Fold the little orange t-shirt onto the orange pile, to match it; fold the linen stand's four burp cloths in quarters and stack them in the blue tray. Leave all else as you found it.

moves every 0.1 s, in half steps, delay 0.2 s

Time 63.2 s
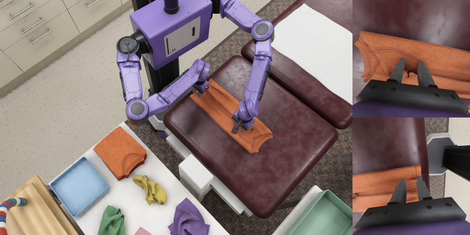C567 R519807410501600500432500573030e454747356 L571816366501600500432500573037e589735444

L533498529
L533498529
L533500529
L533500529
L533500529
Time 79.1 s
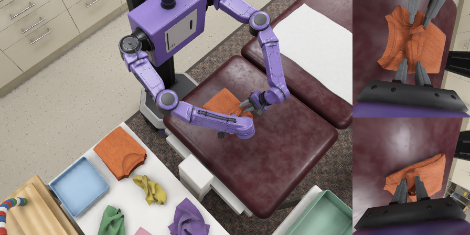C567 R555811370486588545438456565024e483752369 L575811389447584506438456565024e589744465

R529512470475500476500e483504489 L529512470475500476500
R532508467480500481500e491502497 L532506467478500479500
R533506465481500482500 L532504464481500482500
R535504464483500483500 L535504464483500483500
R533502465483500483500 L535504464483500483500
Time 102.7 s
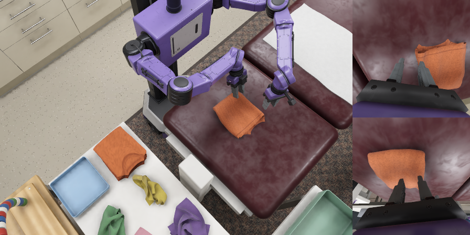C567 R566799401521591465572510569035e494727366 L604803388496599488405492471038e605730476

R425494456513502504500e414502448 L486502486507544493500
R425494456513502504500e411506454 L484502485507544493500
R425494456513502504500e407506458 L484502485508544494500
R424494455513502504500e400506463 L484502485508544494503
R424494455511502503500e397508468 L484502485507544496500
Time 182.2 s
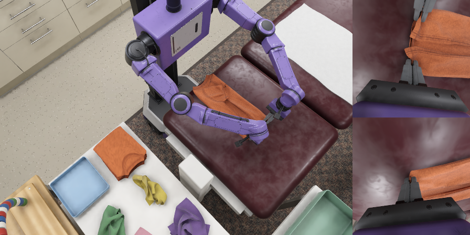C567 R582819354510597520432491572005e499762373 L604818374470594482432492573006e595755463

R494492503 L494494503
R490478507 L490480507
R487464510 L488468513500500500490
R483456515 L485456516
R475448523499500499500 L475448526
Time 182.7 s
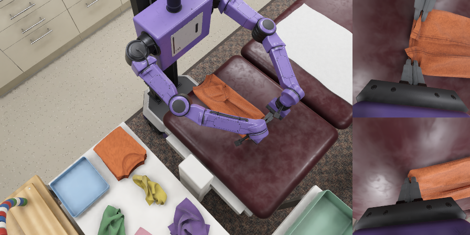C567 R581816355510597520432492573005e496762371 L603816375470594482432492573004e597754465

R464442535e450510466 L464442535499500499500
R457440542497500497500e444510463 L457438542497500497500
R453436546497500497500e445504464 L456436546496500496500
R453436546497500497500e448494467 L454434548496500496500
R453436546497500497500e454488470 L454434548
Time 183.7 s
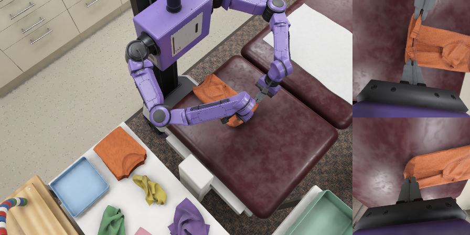C567 R565790372515598515432499573005e476760357 L587790393475594478432499573004e609745488

R483478517 L483476517
hold
hold
hold
R500498500
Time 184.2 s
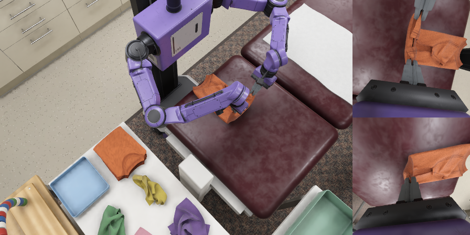C567 R561785376515598514432500573005e473757355 L583785397475594477432500573004e610744491

hold
hold
R503498500 L499500499
L499498499
hold
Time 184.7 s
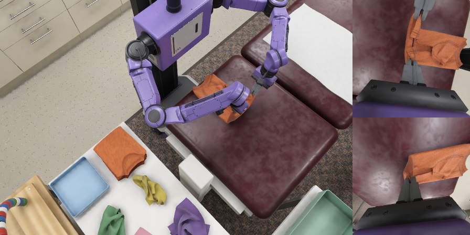C567 R561785376515598514432500573005e474757355 L583785397475594477432500573004e610744491

hold
hold
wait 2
B495500500
B482500500
B466500500
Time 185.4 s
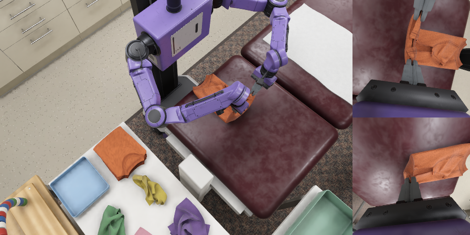C567 R561785376515598515432500573005e473757356 L583785397475594477432499573004e610744492

B453500500
B446500500
R496496504499500499500 B444500500
B448500500
B456500500
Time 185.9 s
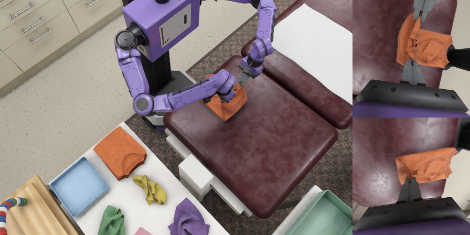C567 R544784394515598514432500573005e457757373 L565784414475594477432500573004e593744509

B470500500
B486500500
hold
hold
hold
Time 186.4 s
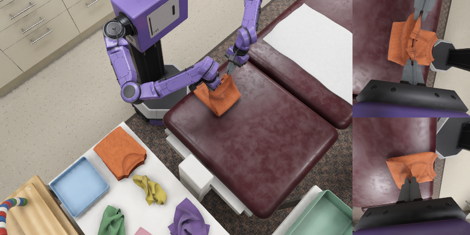C567 R534784404516598514432501573005e447757383 L556784424475594477432500573004e584744519

hold
R497496503
hold
hold
hold
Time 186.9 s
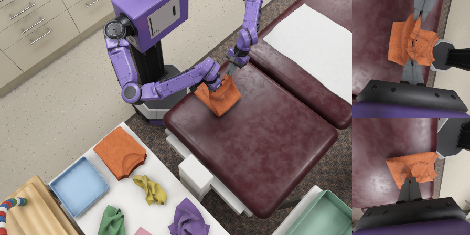C567 R535784403515598514432500573005e448757382 L557784424475594477432500573004e584744518

hold
hold
R487518510494500494500 L489518509494500494500
R479536519487500488500 L479536519487500488500
R469550526483500483500 L468550528483500483500
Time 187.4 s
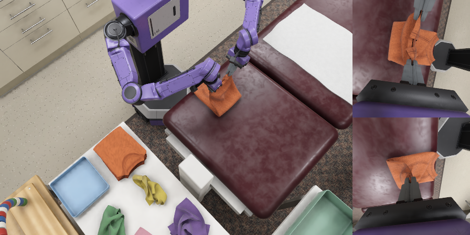C567 R535785403516598513432501573005e447757382 L556785424476594476432501573004e584744519

R465552530481500482500e448548503 L465552530481500482500
R465552530483500483500e448548505 L465552530480500483500
R467554529483500483500e449548510 L467552529480500483500
R468554528483500483500e452542510 L468554528483500483500
R470554529484500485500e452538510 L468554528484500485500
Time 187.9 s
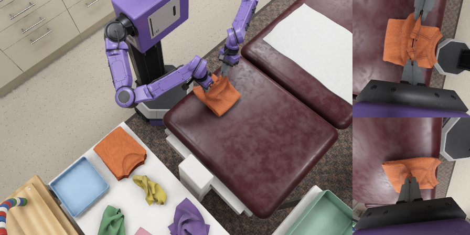C567 R528796409528596501433519572005e436767383 L550796430487592463433519571003e585750529

R467554529484500485500e452536512 L468554528484500485500
R470552529484500485500e454534514 L468552528484500485500
R468554528483498486500e454532517 L468552530484500485500
R471550528484498488500e458530515 L470548529486500486500
R478534520490500490500 L478534520490500490500
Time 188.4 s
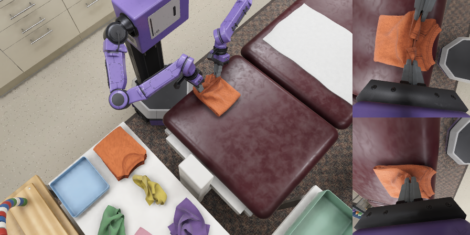C567 R521808415539592489436535568005e426775386 L543808436498588453436535568003e584755536

hold
hold
R500502500
hold
hold
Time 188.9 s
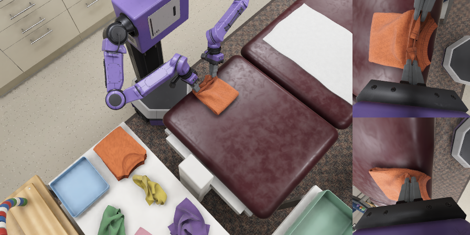C567 R519812418542589485438541567005e422777387 L540812438501586449437540567003e583758538

hold
hold
R500500500
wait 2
R497502503500500500510 L499500501499500499510
R497504503500500500518 L497502503499500499518
R496504504 L496502504
R494504506 L494502506
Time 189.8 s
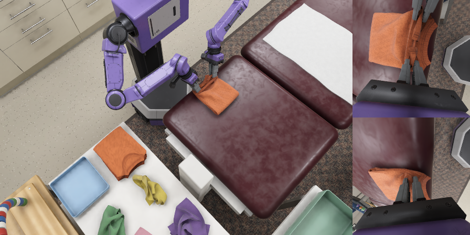C567 R518812418542589485438541567023e422777387 L540812439502586449437541566021e583758538

R489504512 L489504512
R482506519 L483504517
R478506523 L478506523
R474506525 L476506525
R475506523e486508506 L475506526
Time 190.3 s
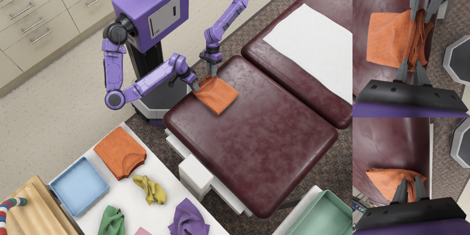C567 R516814421542589485438541567023e421778387 L538813441502586448438541566021e583758539

R476500525501500501500e492508506 L476502525503500503500
R479480522510500510500e507496498 L479482522512500511500
R486458514520500519500e525478485 L486460514520500519500
R506444494526500525500e542466479 L506444494525500524500
R526440473527500526500e555458478 L525442474526500525500
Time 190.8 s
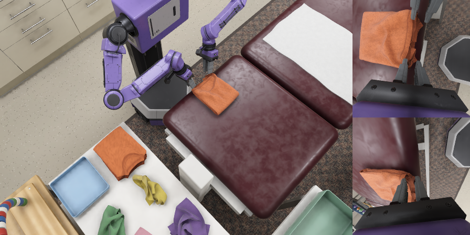C567 R511811426539592489436535569023e420777387 L533811446498588453435535568021e583757540

R540440458526500525500e559456479 L539440460527500526500
R544442457525500524500e556458482 L540442455526500525500
R532458470517498517500 L529458467516502518500
R515476484
L504492496
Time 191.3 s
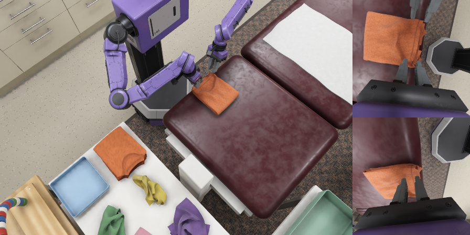C567 R518800419522597507432510573023e431769383 L540799439482594470432510572021e585751532

hold
hold
hold
hold
B500500501
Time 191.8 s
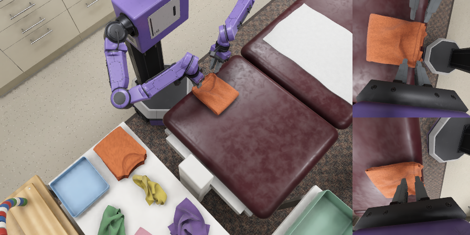C567 R518798418521597508431508572023e432768383 L540798439480593470432509573021e585751532

L499500501 B500500511
B500500528
R503500503 B500500545
L504500504 B500500554
B500500552
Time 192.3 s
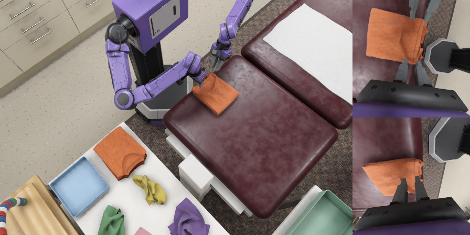C567 R524799422520597510426508567023e441768381 L544798445483594469427509568021e583751541

B500500539
B500500519
L497500497
R497500497 L496500496
hold
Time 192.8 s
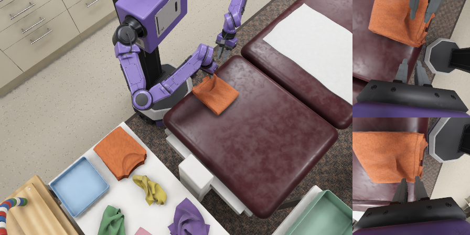C567 R533799431519598512419508558023e455768380 L551798456486593467420509559021e578751555

L500500500
hold
hold
hold
R511500486503488503508 L500500492504488501509
R523500473504476504516 L501500484509476503517
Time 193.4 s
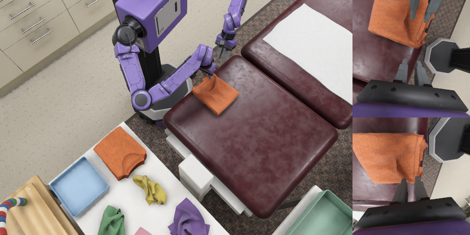C567 R533799431519597512419508558023e455768380 L551798455486593467420509559021e578751555

R532500461506468506500 L499500477510466504500
R534500458506466506508e520502508 L502500474510464504508
R534498458506464506500e526502511 L501500476511464505500
R534498458506464506509e530500512 L501500476513464504508
R534500458506464506500e533496512 L501500476513464504500
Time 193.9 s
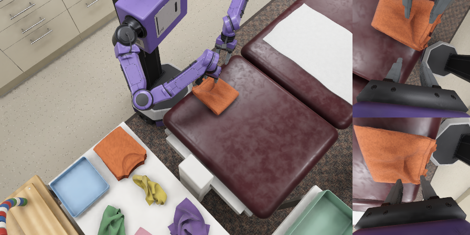C567 R538799424513598518410504543047e458768381 L551798451490595471410504543046e578750548

R534500458506466506500e536494512 L499500477511464503500
R532502467503464506500e540494516 L495502479507462504500
R533504477502462504500 L493504482504462504500
R534506485497460503500 L491506483502460504500
R534508488497460503500 L490506485500460503500
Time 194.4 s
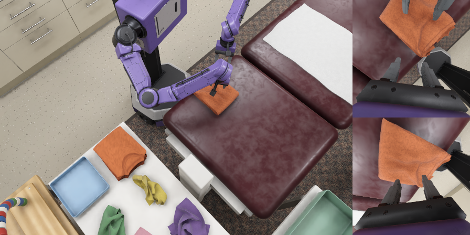C567 R545799416502597524401498517056e466767384 L550799446494597476401498517054e578750539

R532506487497460503500 L490506485501460501500
R532506487499460501500 L488506486501460501500
R532506487499460501500 L488508486503460503500
R532508489499460501500 L488508486500460503500
R532510495496460502500 L490512487500460503500
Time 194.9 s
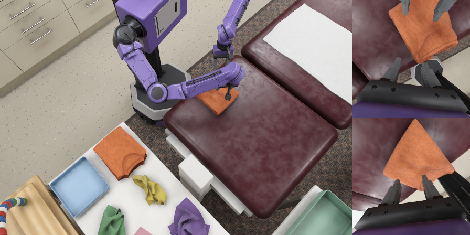C567 R552800413493597523401496487056e476764390 L548800443499597477401496487054e578752534

R531514502496460502500e539482529 L491514486500460503500
R528516508496460502500e537478527 L493516487500460503500
R530516509497462500500 L493518487500460503500
R528518508497462500500 L493518487500460503500e491522480
R530518509497462500500 L493518487499462504500e490524482
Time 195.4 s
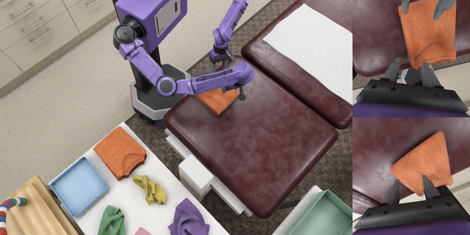C567 R559803413485597517410493458056e485760396 L546803440504597477409494458054e576755530

R530518509496460502500 L491516489499462504500e490524482
R527516509497462500500 L491516489500464503500
R519512507497474500500 L494512492499474501500
L498506496500486500500
L499502499
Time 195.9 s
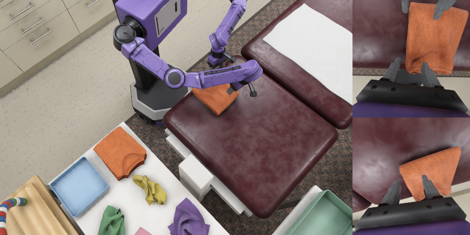C567 R565807415479597511425492434056e493760405 L545807438507597479425492434054e574759526

hold
hold
R500514500 L500514500
R500528500 L500528500
R500540500 L499542499
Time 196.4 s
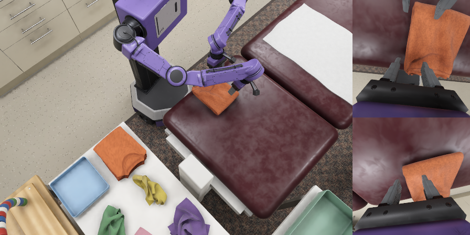C567 R566807415479597509427491432056e493760406 L545807437508597479427492432054e574760525

R500544500 L499544499
R500544500 L497544500
R499542499 L499540501
R497530497 L499528499
R494516497500500500492 L496516496500500500492
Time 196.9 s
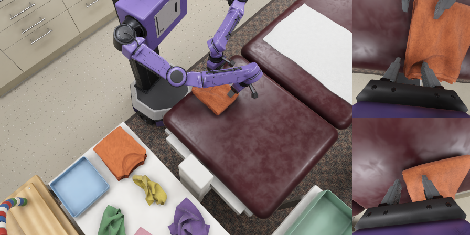C567 R566816415479597509427491432056e493763407 L544816437508598479427492432054e573764526

R494506494e491510497 L494506494
R493504493501500499491 L493504493500500500492
R493504493 L494504494
R493506493500500500490 L494504494500500500490
R493506493500500500490 L493504493500500500490
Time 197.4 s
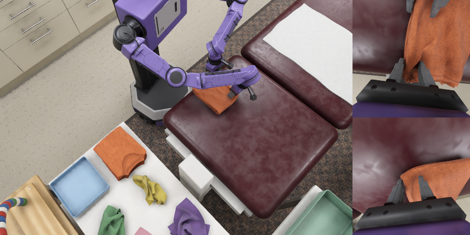C567 R565818414480597509427491432039e492765407 L543818436508597479427491432038e572765525

R493506493500500500493 L494504492500500500493
R493506493 L494504492
R493508490501500501490 L496506493501500499492
R493508490501500501490 L494506494
R493508490501500501493 L494506494501500501492
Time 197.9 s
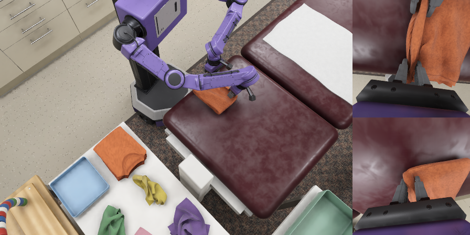C567 R564818413480598509427491432015e491765405 L542818435508597478427491432015e571765523

R493508493500500500493 L494506494501500501492
R493508493500500500495 L496508493501500501495
R496508496500500500495 L497508494500500500495
R497508494
hold
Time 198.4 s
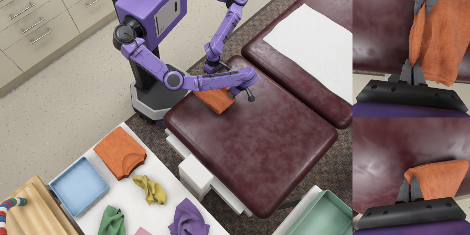C567 R562818412480598509428492432008e489765404 L541818434508597479428491432008e571765522

hold
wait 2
R496494493 L496492496
R491478489 L493476493
R488464486e493490482 L491464489
R486454486e491488480 L487454488
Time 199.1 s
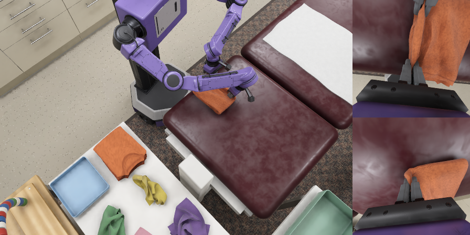C567 R562817411480598509428492432008e489765402 L540817434508597478428491432008e571764521

R480444481e482478469 L478444482501500499500
R473434474503500497500e471462450 L470434474503500497500
R464430465 L464430465504500496500
R460428461506500497500 L460428461506500497500
R460426461506500497500 L458428463506500497500
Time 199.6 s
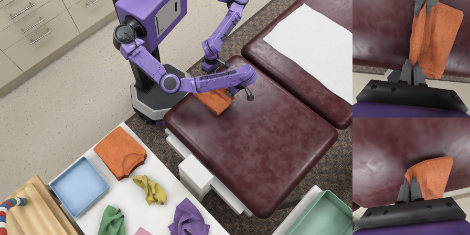C567 R558806407481598509427493432008e484760394 L536806430509597479428492432008e570757514

R461426465506500497500 L461426465504500496500
R464430471 L464432471
R466436475504500498500 L467436477503502497500
R468440478504500498500 L470440479
R471440481 L470442482503500497500
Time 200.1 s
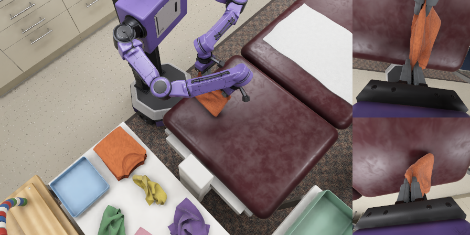C567 R550791400484598513427497431008e476751385 L528791422512598483427497431008e565746502

R470440482503500497500 L470442482e474464464
R470440482503502497500 L470440485503500497500e475464468
R466434489501508499500 L473434494501508499500
R463426495501516499500 L475426506501516499500
R460420501500520500500 L479424516500522500500
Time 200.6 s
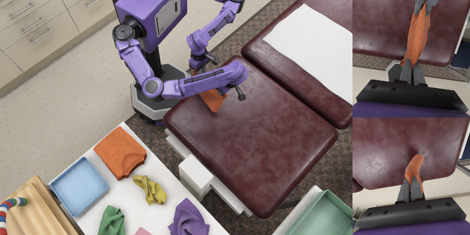C567 R543778396486598515427500432008e469743380 L522778419514598485427500432008e560738495

R462424505501522501500 L481426520500522500500
R472444503501516501500 L486446514500516500500
hold
hold
hold
